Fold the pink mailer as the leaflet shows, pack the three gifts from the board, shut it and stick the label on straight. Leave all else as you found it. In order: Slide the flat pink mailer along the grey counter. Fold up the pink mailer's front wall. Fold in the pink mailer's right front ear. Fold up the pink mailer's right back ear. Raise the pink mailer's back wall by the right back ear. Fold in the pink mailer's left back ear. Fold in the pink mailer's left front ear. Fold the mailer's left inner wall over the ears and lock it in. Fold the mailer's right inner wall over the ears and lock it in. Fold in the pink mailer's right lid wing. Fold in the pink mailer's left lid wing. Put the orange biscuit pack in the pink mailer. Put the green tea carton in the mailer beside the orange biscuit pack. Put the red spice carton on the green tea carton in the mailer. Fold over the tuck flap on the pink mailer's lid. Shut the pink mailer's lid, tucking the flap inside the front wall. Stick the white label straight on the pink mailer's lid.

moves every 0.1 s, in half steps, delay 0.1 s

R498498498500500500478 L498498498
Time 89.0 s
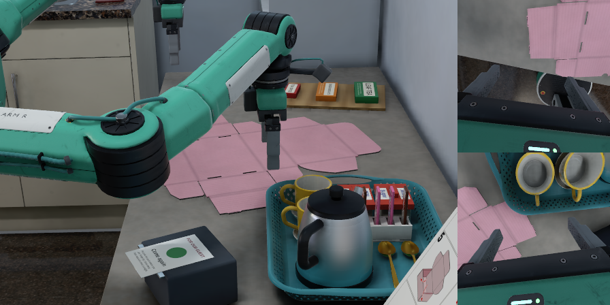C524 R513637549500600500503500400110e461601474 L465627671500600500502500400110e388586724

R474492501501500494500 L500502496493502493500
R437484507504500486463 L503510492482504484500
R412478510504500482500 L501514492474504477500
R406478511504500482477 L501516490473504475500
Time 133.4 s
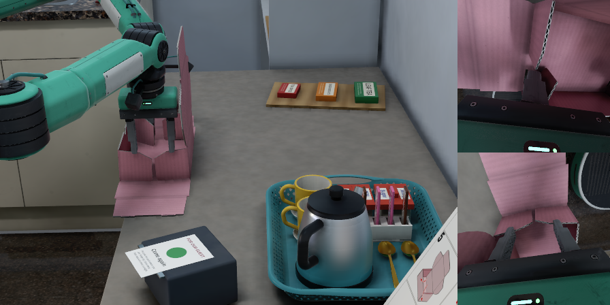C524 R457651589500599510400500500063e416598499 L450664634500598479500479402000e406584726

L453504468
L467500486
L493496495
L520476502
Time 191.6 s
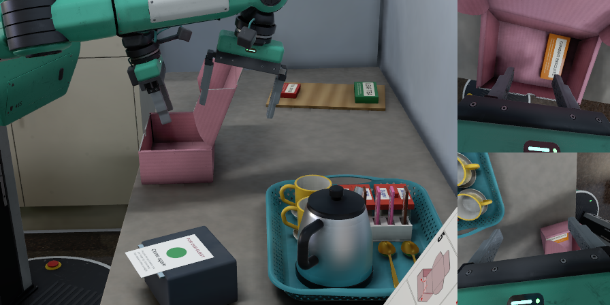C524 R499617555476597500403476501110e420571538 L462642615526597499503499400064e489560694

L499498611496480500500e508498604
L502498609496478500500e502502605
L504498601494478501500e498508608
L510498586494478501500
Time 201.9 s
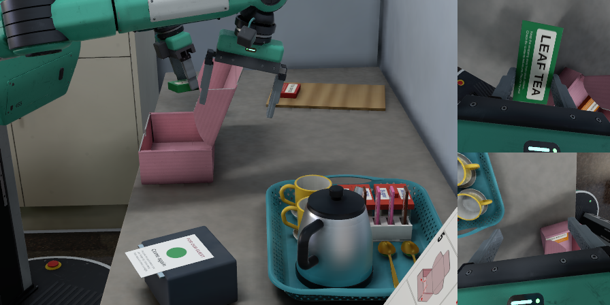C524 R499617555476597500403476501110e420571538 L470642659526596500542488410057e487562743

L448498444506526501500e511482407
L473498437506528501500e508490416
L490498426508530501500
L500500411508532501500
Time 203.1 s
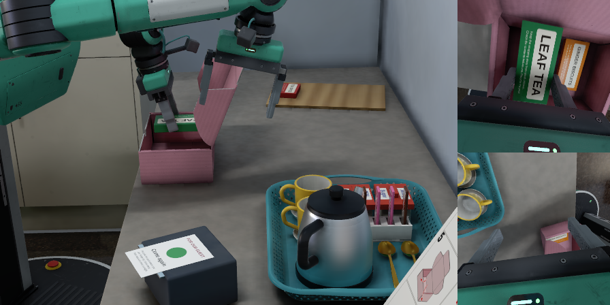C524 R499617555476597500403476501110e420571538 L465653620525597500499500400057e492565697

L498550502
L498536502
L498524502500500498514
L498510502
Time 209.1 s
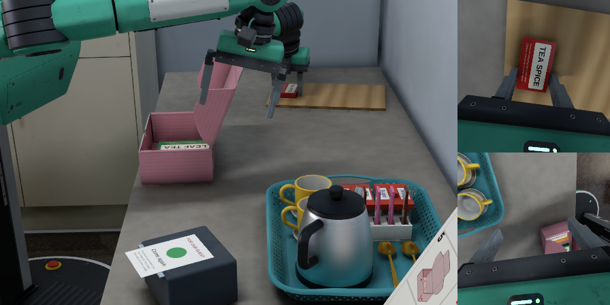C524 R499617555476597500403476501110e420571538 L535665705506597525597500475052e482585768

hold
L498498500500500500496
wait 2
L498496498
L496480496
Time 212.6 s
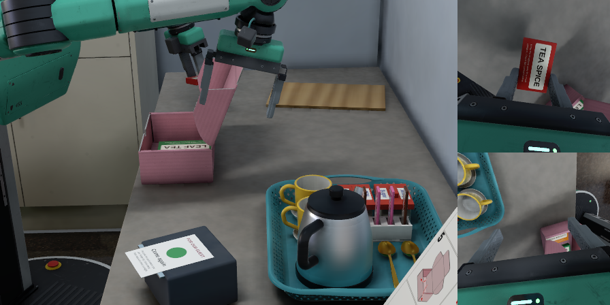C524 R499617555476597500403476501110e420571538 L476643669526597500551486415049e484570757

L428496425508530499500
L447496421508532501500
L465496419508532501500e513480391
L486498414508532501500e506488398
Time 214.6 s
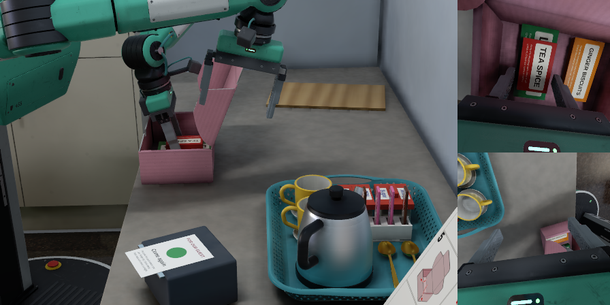C524 R499617555476597500403476501110e420571538 L466662619526597500499500400062e494574695

L481418506
L481410522
L485424543500502500503e490456549
L492456553500510500500
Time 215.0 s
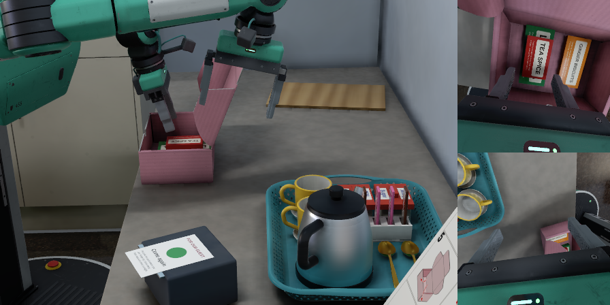C524 R499617555476597500403476501110e420571538 L463648621526597500500500400062e493566699

L498484556498516500504
L501498559496526500500
L504498557496534498505
L502498553496536498500
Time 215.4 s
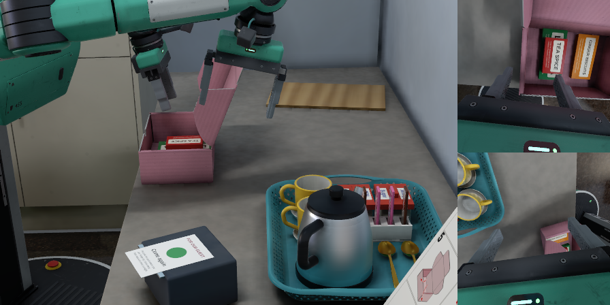C524 R499617555476597500403476501110e420571538 L462643633526596494487498401069e493563715

L503498547496536498505
L504498539496538498500
L506498533496538500506e489518577
L511500527496536500500
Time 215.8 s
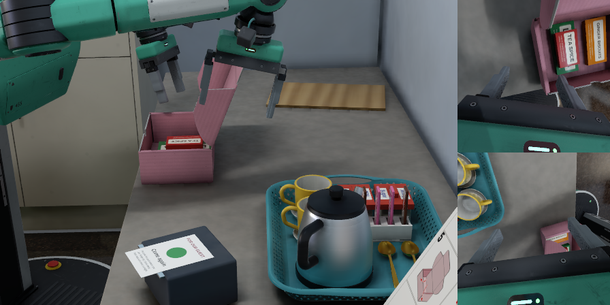C524 R499617555476597500403476501110e420571538 L463642644525596484459495409079e492567733

L517500524496536498506
L528500521496536498500
L538502518496534498506
L545504515496534498500
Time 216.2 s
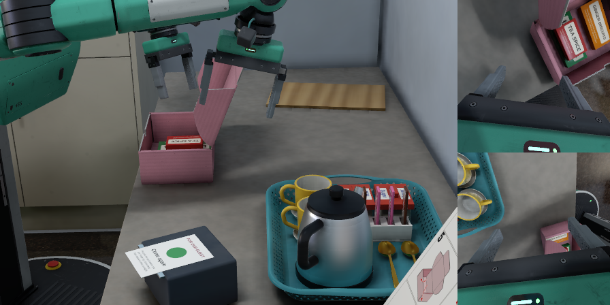C524 R499617555476597500403476501110e420571538 L468643649520595474436493424091e489572749

L549504512496536500505
L550504506496536500500
R500498502 L548506502496536498505
R508498519 L549510496496536498500e494514517
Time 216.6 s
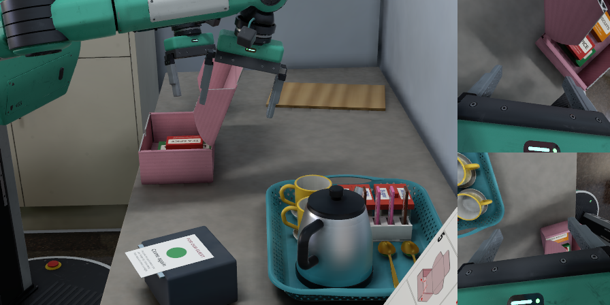C524 R499617555476597500403476501110e420571538 L479644652512594467418491444102e484579762

R518498538 L551512492494536497503
R523498549 L554516488494536497500
R525498549 L554520486496536498500
R523500547 L551522480496536498500
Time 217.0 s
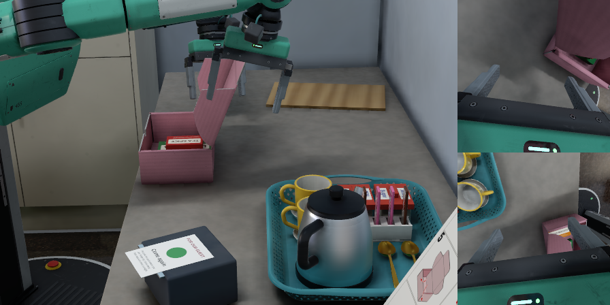C524 R503617562476597500403476501110e424572543 L491647650504592461406490469110e484584765

R523500547 L547526475496534498500
R523498547 L546532469496534498500
R519498542 L540532466494534495500e525522455
R511498525 L523520476496520498500e515508472
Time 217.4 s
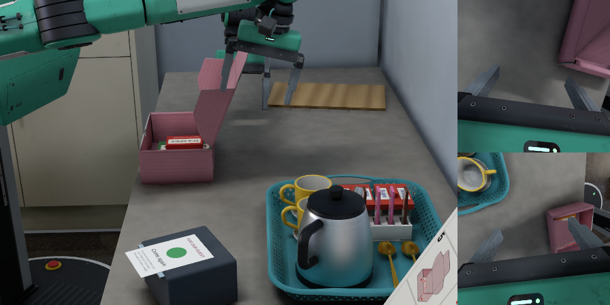C524 R509617573476597500403476501110e430573553 L502653645494591459401491495110e488589759

R501498508 Le508506485
L498496498500500498500
hold
hold
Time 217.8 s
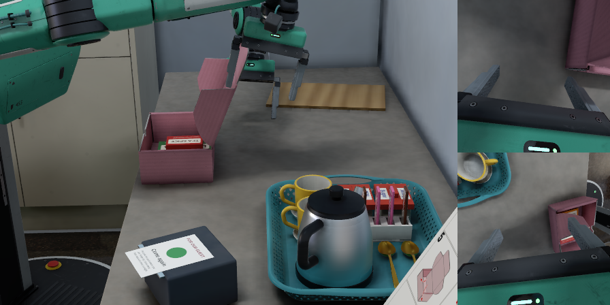C524 R510617576476597500403476501110e432572556 L505656642491590458400492504110e490590756

L498498500500500500500
R497500522 L496498498
R497500562 L494500495
R493504592 L496502496
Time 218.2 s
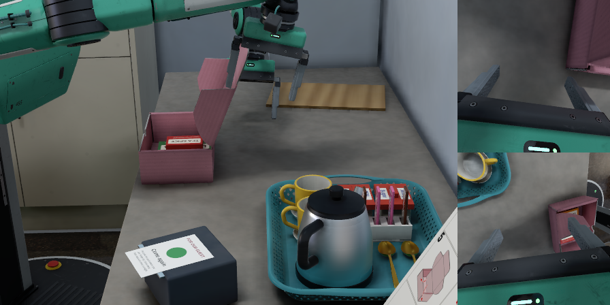C524 R510617578476597500403476501110e433572556 L505656642491590458400492505110e490590756

R493508600500500502500
R488516585500500504500
R481524562501500508500 L496498498
R470524535501500510500
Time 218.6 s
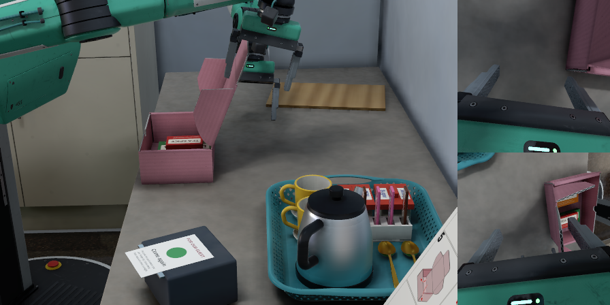C524 R509620598474597500403474501110e436573564 L505657641491590458400492505110e490590755

R462516514501500510500
R455506503501500510500e487494486
R450500500501500510500e486484484
R446500500501500508500e485490474
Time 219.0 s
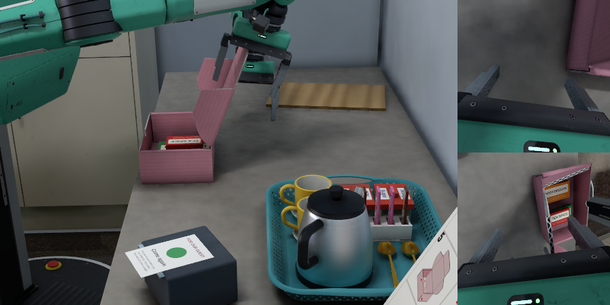C524 R502623603467594500406467501110e436574562 L505657641491590458400492505110e490591755

R446506500e482496464
R448514498e480498461
R450524498500500498500
R458536499499500488500
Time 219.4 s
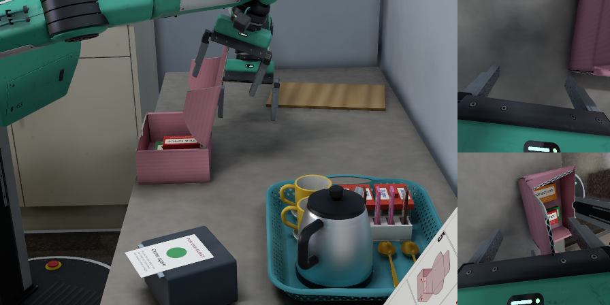C524 R492622603464593500407464501110e431570555 L505657641491590458400492505110e490591755

R472552499499500476500
R486564498500498468500
R496576498500498466500
R504586496500500468500
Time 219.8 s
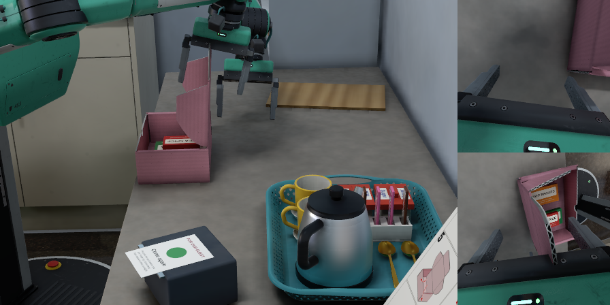C524 R486623603480598500402480501110e424567546 L505656641491590458400492505110e490591755

R504504496500500500500
R502502496501500510500
hold
hold
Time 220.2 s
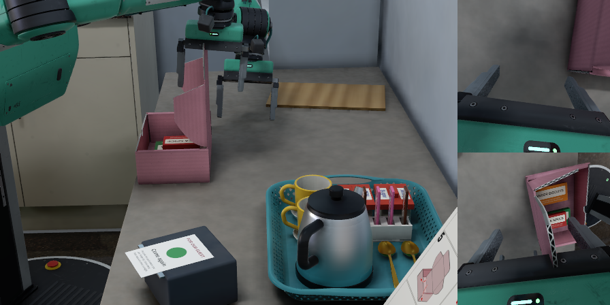C524 R487622603487599500401487501110e422566544 L505657641491590458400492504110e490592755

hold
R494520497
R498518498
R500518498
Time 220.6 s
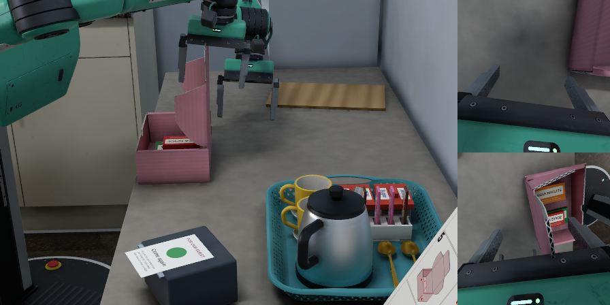C524 R487621603487599500401487501110e422566544 L505656641491590458400492505110e490591755

R500516498
R498514498
hold
R498512498
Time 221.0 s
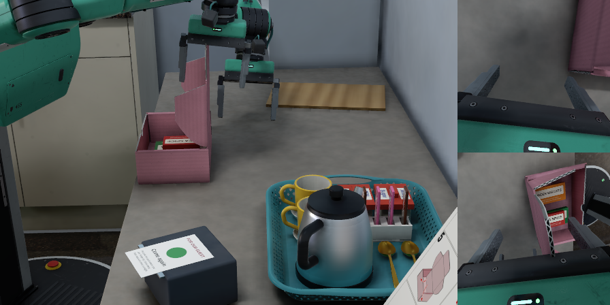C524 R487621603487599500401487501110e422566544 L505657641491590458400492505110e490591755

R498510498
R498510498
R498508498
R500508498500500496475 L498500500
R508508497500500486500
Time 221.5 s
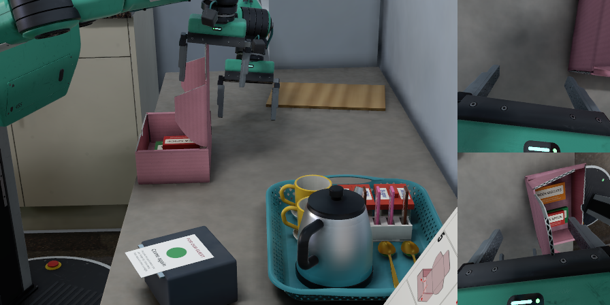C524 R487621603487599500401487501110e422565544 L505657641491590458400492505110e490591755

R516508498501500476460
R518508498501500472466
R516508498499500470500
R517508496499500470500
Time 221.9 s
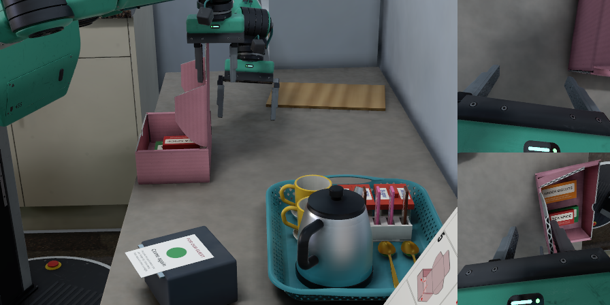C524 R490620603501600500400501501051e419564542 L505657641491590458400492505110e490591755

R514508498501500474500
R508510497500500484500
hold
hold
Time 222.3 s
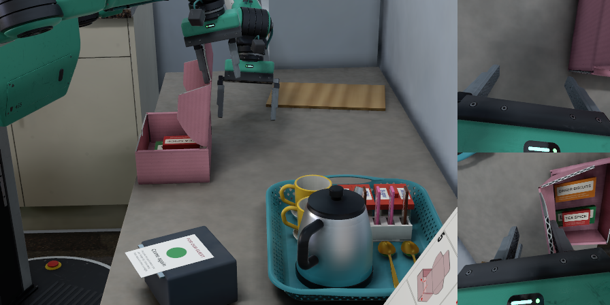C524 R493619603517599500401517501051e416563539 L505657641491590458400492505110e490591755

R500512498500500496531
R498514498500500496540
R494518497500500498540
R492522497498500498534
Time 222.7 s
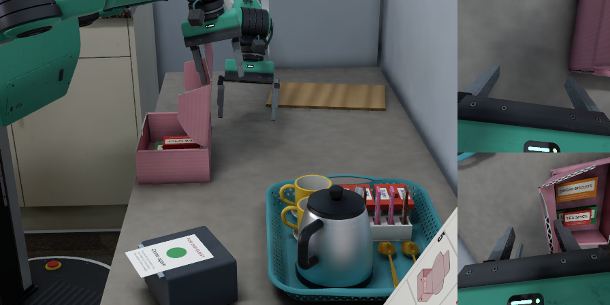C524 R493619603518598500402518501076e416563538 L505657641491590458400492505110e490591755

R490526497
R488530497e495506489
R486540496500498496500e495510487
R484546496501498494500
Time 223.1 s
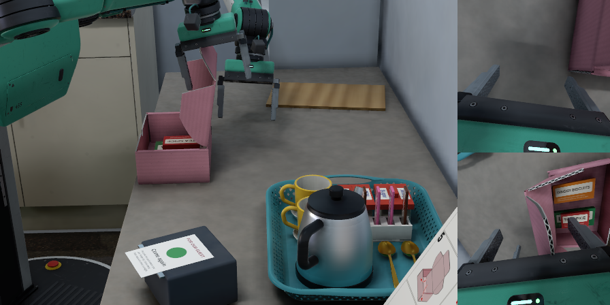C524 R491622603517598500402517501110e415563537 L505657641491590458400492505110e490591755

R482548496499500492500
R486546498499500490500
R492544499501500488500
R496536500501500490500
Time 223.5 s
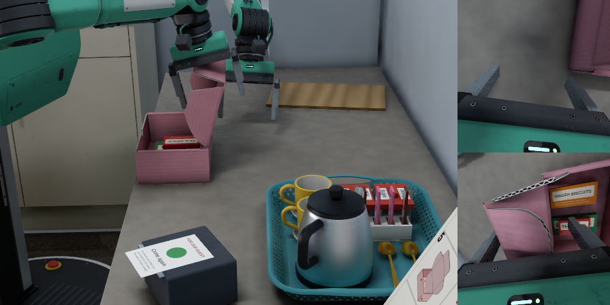C524 R488631603522598500402522501110e414566534 L505657641491590458400492505110e490591755

R500496498500500504500
R500450498500500520500
R506418499501500526500
R512406499501500526500
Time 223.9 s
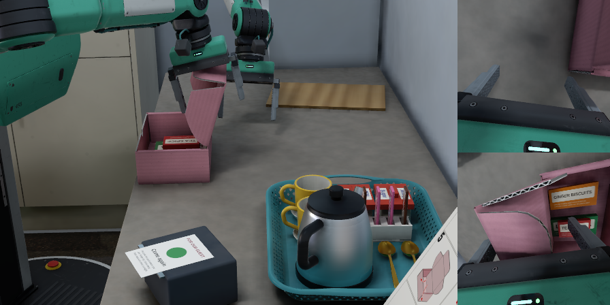C524 R488630603518598500402518501110e415566535 L505657641491590458400492504110e490591755

R518402498500500520500e521466545
R524402499500500514500e519466546
R528406499501500512500e522470551
R530414497499500510500
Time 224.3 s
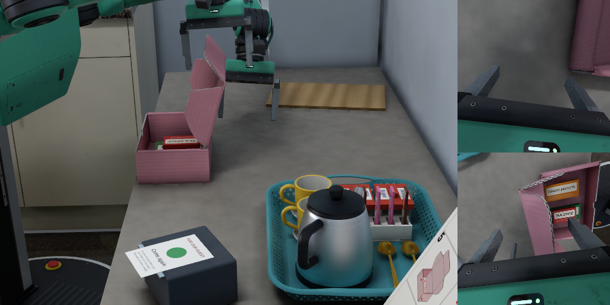C524 R492609603502600500400502501110e418559544 L505657641491590458400492505110e490591755

R518448498499500506500
R504484498
hold
hold
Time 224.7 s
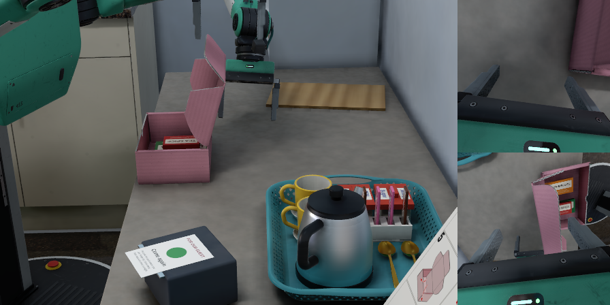C524 R497598603497600500400497501110e421555551 L505657641491590458400492505110e490591755

R510508517500500498465
R520518533498500496460
R518524536498500496460
R511522527500500496460
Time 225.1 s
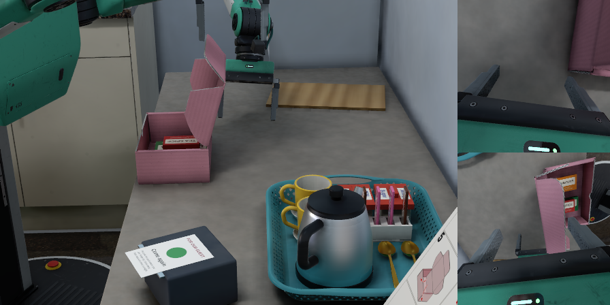C524 R499600606498600500400498501110e424556554 L505657641491590458400492505110e490591755

R502520518500500496500
R491522511
R467524506500500498460
R441522501500500498475
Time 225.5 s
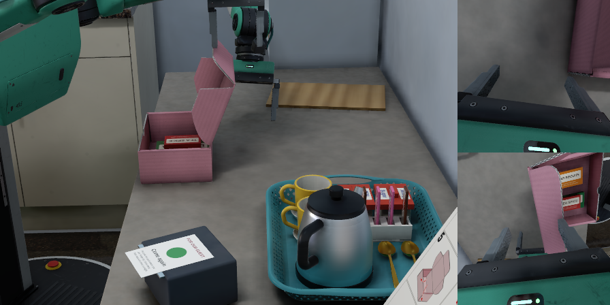C524 R500605611500600500400500501070e426558555 L505657641491590458400492505110e490591755

R430514500
R428510500e468492462 L497498494
R432512500e470494466 L492502465
R434516500e473498469 L488504432
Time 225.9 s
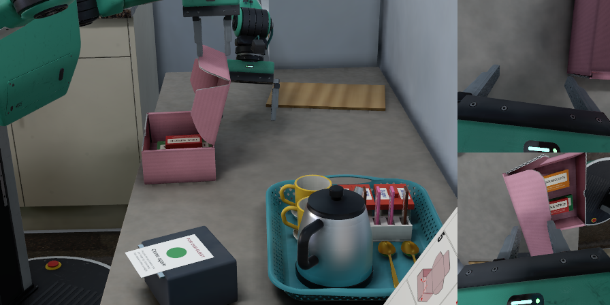C524 R487609611501600500400501501045e419557546 L505657641491590458400492505110e490591755

R436524499 L488504414
R437532501 L490502414
R437540501 L488502428
R441546503 L488500446e513496443
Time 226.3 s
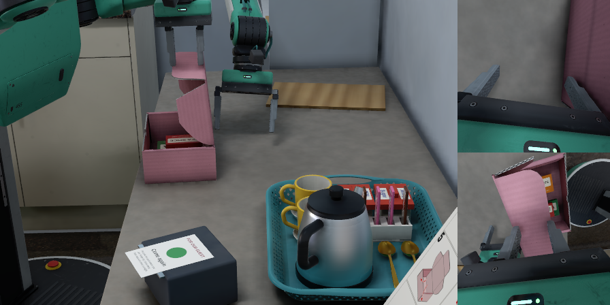C524 R473614611501600500400501501045e413557540 L503658624490590458400492505110e496591739

R451564502502500500500 L493500471
R467580504502498498500 L495500489
R485590504499498490500
R499592506500498482500e503526488
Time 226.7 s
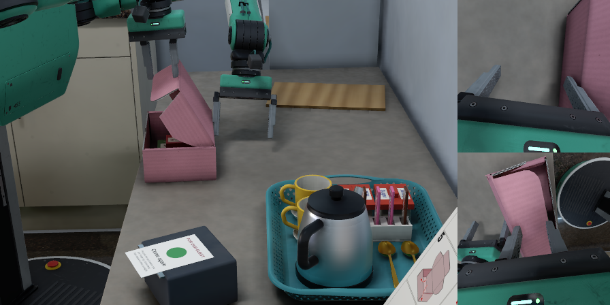C524 R461621611506600500400506502040e408558533 L502658617491590458400493505105e497590732

R505582507501498474500 L479500494500500502500
R507568507499498470500
R511546507500496480500
hold
